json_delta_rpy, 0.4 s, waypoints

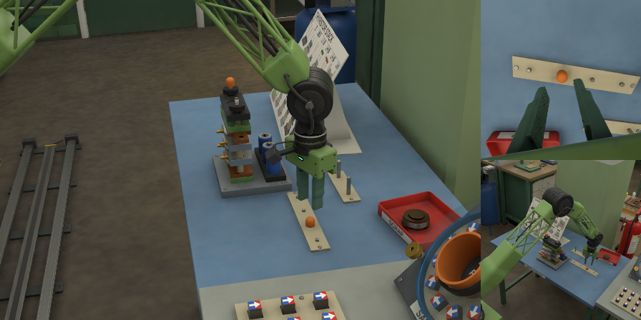R 884 -238 62, 0 0 -100, -41 91 0, 36. Base. Camera 592 -1401 793, 11 88 -46, 99 -16 -5

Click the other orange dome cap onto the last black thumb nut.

{"arm": {"position": {"x": 0.3, "y": 1.8, "z": -53.2}}}
